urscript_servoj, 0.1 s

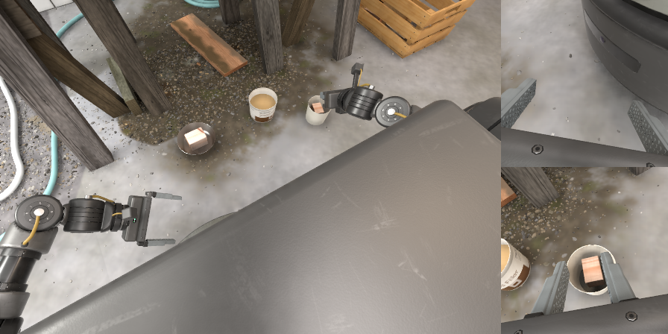R joints -18 49 2 106 -13 -43 -115, 472 -556 169, 71 -26 -65, -35 -94 0, 39. L joints 26 27 -43 91 -80 -2 168, 352 76 128, -30 -74 -61, -76 57 -32, 110. Torso joints 128. Camera 103 -31 803, 38 -22 -90, -50 -87 0
servoj([-0.3098, 0.8545, 0.0370, 1.8476, -0.2248, -0.7525, -2.0000]) # right
rq_move(165) # right
servoj([0.4550, 0.4750, -0.7461, 1.5795, -1.3905, -0.0323, 2.9305]) # left
rq_move(0) # left
set_torso([0.128])

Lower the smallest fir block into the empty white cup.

servoj([-0.3682, 0.8496, 0.0609, 1.9058, -0.1486, -0.7560, -2.0458]) # right
rq_move(93) # right
servoj([0.4551, 0.4748, -0.7466, 1.5784, -1.3902, -0.0327, 2.9293]) # left
